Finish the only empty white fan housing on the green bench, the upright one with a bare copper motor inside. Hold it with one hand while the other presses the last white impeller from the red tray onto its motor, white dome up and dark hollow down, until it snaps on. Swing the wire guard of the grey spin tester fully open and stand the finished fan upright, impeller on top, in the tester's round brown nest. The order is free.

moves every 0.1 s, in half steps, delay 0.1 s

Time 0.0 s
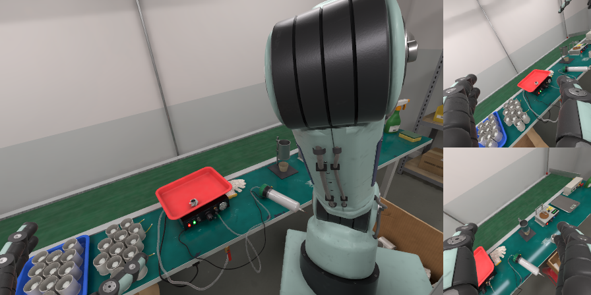C530 R564563431502560580592530475152t500408677i515590678m485590678e524515295 L435576298499515599592539495152t500592677i515409678m485409678e495506203

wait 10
R493504498t500504500i500497500m500497500 Lt500496500i500504500m500504500
R487508498t500507500i500493500m500493500 Lt500493500i500508500m500508500
R485510498t500510500i500490500m500490500 Lt500490500i500510500m500510500
R485510498t500510500i500490500m500490500 Lt500490500i500510500m500510500
R490506498t500509499i500490499m500490499 Lt500491500i500510500m500510500
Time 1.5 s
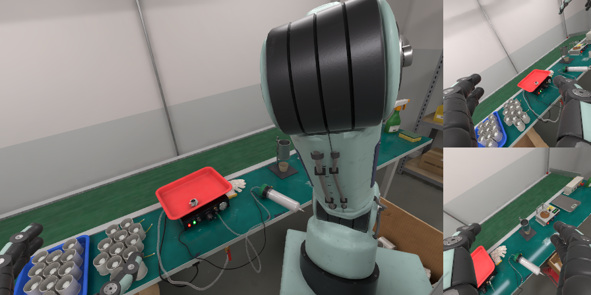C530 R562565430502559580592530475138t500419677i515579679m485579679e523516294 L435576298499515599592539495138t500581677i515421678m485421678e495506203

Rt500507499i500490499m500490499 Lt500493500i500510500m500510500
Rt500506500i500490500m500490500 Lt500494500i500510500m500510500
Rt500506500i500490500m500490500 Lt500494500i500511500m500511500
Rt500507500i500489500m500489500 Lt500493500i500511500m500511500
Rt500508500i500489500m500489500 Lt500493500i500511500m500511500
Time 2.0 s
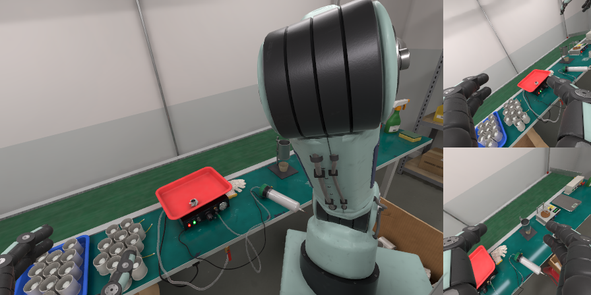C530 R561565430502560580592530475110t500430677i515563678m485563678e522516294 L435576298499515599592539495110t500570677i515437678m485437678e495506203

Rt500508500i500489500m500489500 Lt500492500i500511500m500511500
Rt500508500i500489500m500489500 Lt500492500i500511500m500511500
Rt500508500i500488500m500488500 Lt500491499i500511497m500511497
Rt500509500i500488500m500488500 Lt500491499i500512492m500512492
R499502501499498499500t500509500i500488500m500488500 Lt500491499i500511487m500511487
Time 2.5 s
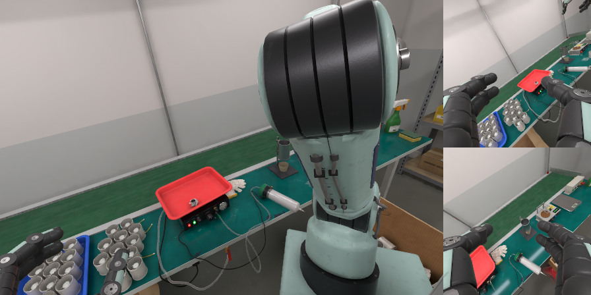C530 R561565430502560580592530475084t500441677i515548678m485548678e522516294 L435576298499515599592539495083t500559677i515453677m485453677e495506203

R499502501499496499500t500509500i500495500m500495500 Lt500491500i500510485m500510485
R499502501499496499500t500509500i500495500m500495500 Lt500490496i500509490m500509490
R500504500497494497500t500510500 Lt500489491i500504495m500504495
R499504501497492494500t500501500i500499500m500499500 Lt500489486i500504499m500504499
R497506503497490494500t500505499i500495499m500495499 Lt500490486
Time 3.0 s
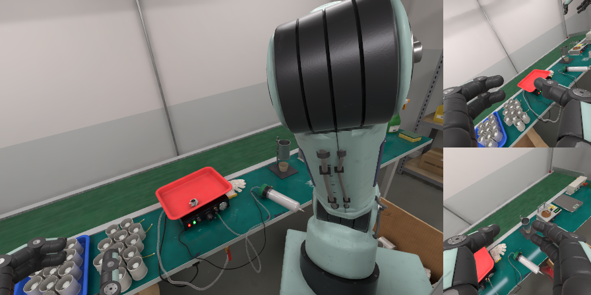C530 R561566430500561579594527479060t500456677i515538678m485538678e525515294 L435576298499515599592539495050t500540667i515468660m485468660e495506203

R497506503497490494500t500501500i500499500m500499500 Lt500492493i500501500m500501500
R496508501495488494500t500505500e535486500 Lt500499503i500503499m500503499
R496508501496486493500t500503500i500499500m500499500e540486502 Lt500505505i500500499m500500499
R496510504495484491500t500510499i500493499m500493499e541484504 Lt500501498
R496510504495482491500t500502500i500501500m500501500e538484506 Lt500496495i500499500m500499500
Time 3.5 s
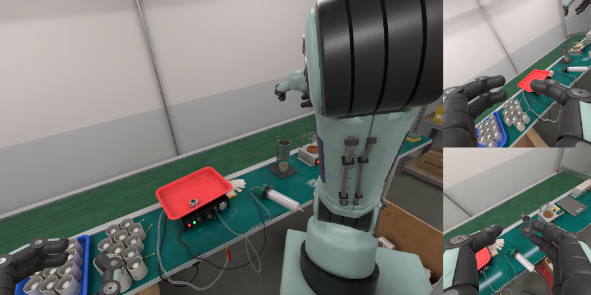C530 R560568431495563577597521488054t500460676i515536678m485536678e532512294 L435576298499515599592539495045t500537664i515470660m485470660e495506203

R493512504495480488500e542484508 Lt500497497i500502500m500502500
R493514504495480488500e545484508 Lt500494498i500506499m500506499
R491514505495478488500 Lt500500499i500500501m500500501
R490516507495476488500 Lt500499499i500498501m500498501
R488518508496474487500
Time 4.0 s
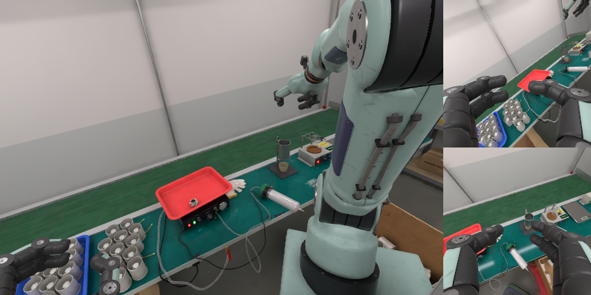C530 R557571432488568572599511506053t500461676i515537678m485537678e543508296 L435576298499515599592539495037t500532659i515472660m485472660e495506203

R487518506495474486500e554486518
R487520506495472486500 Li500499500m500499500
R485522508497470484500
R481524509497468484500
R478524509497468484500e554488532
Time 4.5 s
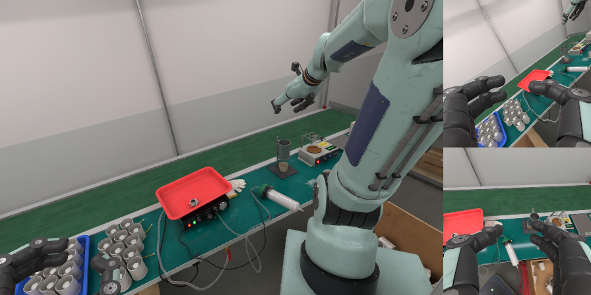C530 R553577434479573564594497534054t500461676i515537678m485537678e560503304 L435576298499515599592539495040t500532658i515470660m485470660e495506203

R478526509498466483500e556490535
R477526510500464482500e555490540
R474528510500462482500e550492544
R471530510500460482500e547494546
R470530508500460482500e544496549
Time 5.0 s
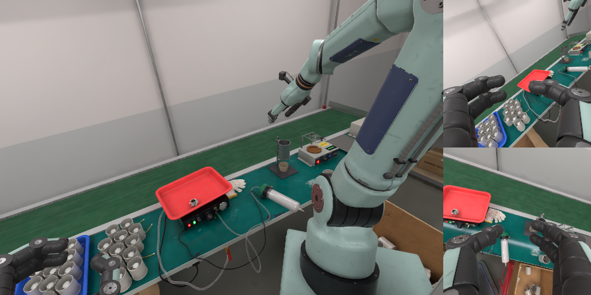C530 R546585436471578555576484563054t500461676i515537678m485537678e573501314 L435576298499515599592539495040t500532658i515470660m485470660e495506203

R467530508501460480500e541496552
R463532507501458480500e538496554
R460532506504456480500e532498557
R459532508504456480500e528500558
R457532506505454482500e525502561
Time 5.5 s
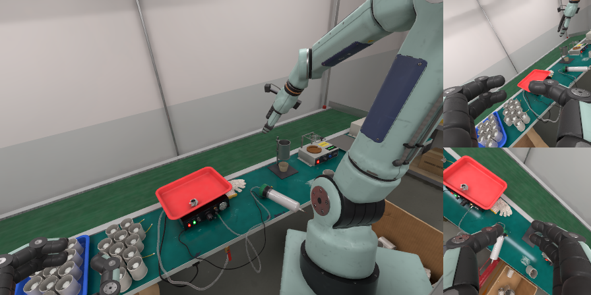C530 R538592438467583545546472584054t500461676i515537678m485537678e581500326 L435576298499515599592539495040t500532658i515470660m485470660e495506203

R456532505505454482500e520502560
R452532503507452481500e514504560
R450532502509452481500e510504561
R449532500509452481500e505506560
R448530499508452482500e500506559
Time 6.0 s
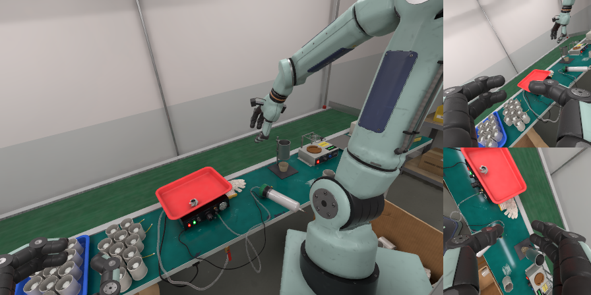C530 R524602438464587534497462592054t500461676i515537678m485537678e586501345 L435576298499515599592539495040t500532658i515470660m485470660e495506203

R445530496509452483500e493506558
R444530494512452484500e490506555
R442528493512452484500e486506553
R442528493512452484500e480508550
R442526490512452484500e476508546
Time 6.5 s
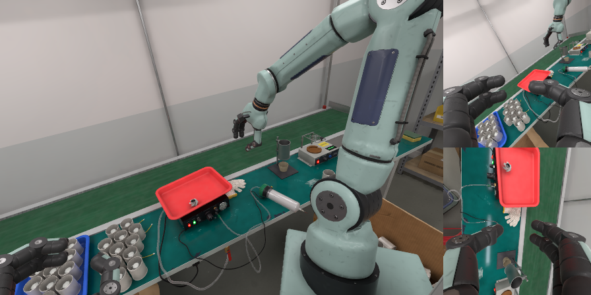C530 R511609437465589528456458579054t500461676i515537678m485537678e584502357 L435576298499515599592539495040t500532658i515470660m485470660e495506203

R443526487514452485500e474508543
R441524486512452486500e472506541
R443522484512454486500e470506538
R444522483515454487500
R446520482516456488500
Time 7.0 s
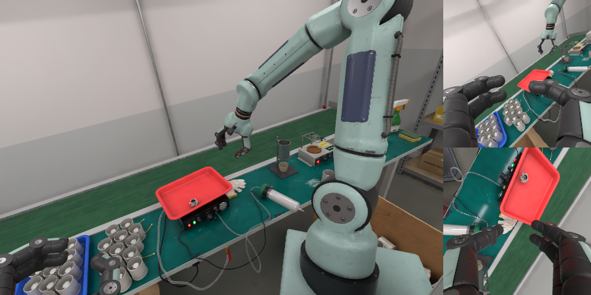C530 R494616433467591523419460543054t500461676i515537678m485537678e575505370 L435576298499515599592539495040t500532658i515470660m485470660e495506203

R444518480515458489500
R446516479513458488500
R449516479513458488500
R450514478513460491500
R453514478513464491500
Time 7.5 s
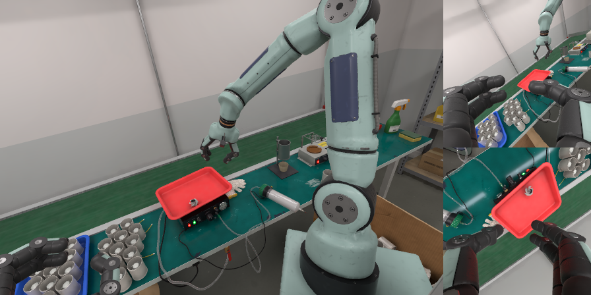C530 R481620428468592522406466508054t500461676i515537678m485537678e567506375 L435576298499515599592539495040t500532658i515470660m485470660e495506203

R453512478513464491500
R456512478512466492500e464502505
R459510478513468494500e465502500
R459508475513468494500
R460508477512468492500
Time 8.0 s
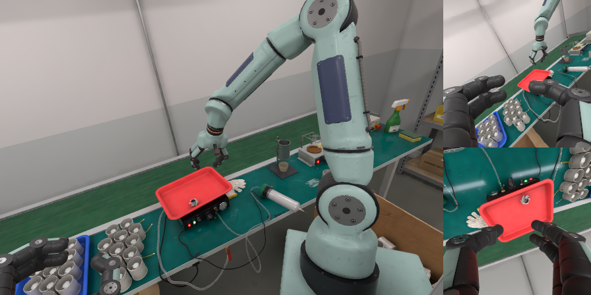C530 R469624422468592523407474473054t500461676i515537678m485537678e556507377 L435576298499515599592539495040t500532658i515470660m485470660e495506203

R467508481510474493500
R473508482509476495500
R474506480510478496500
R475504482507480496500
R478504485507484496500e479500495
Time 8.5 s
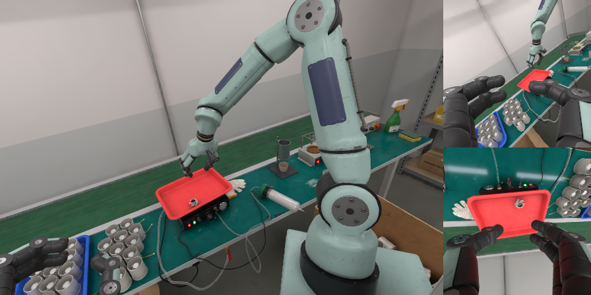C530 R462625418468592524414482453054t500461676i515537678m485537678e551508378 L435576298499515599592539495040t500532658i515470660m485470660e495506203

R482502489506486497500e481498493
R485502489504488499500
R489502494504492499500
R492502494504494499500
R494500497501496499500
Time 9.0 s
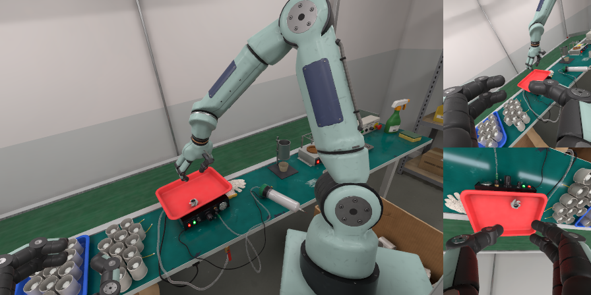C530 R458626415467591524419486444054t500461676i515537678m485537678e547508377 L435576298499515599592539495040t500532658i515470660m485470660e495506203

R499500499
R500500500
hold
hold
R500518500
R500538500
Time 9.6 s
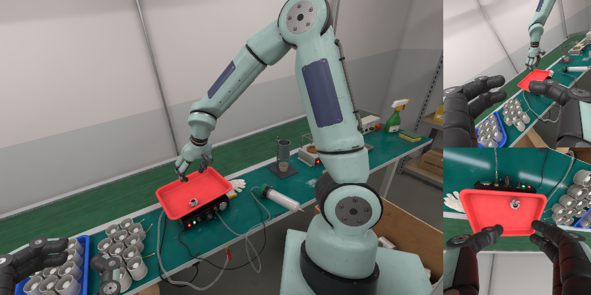C530 R457627415467591524419486442054t500461676i515537678m485537678e546508377 L435576298499515599592539495040t500532658i515470660m485470660e495506203

R500562500
R500574500
R501574499
R501562499
R501544499
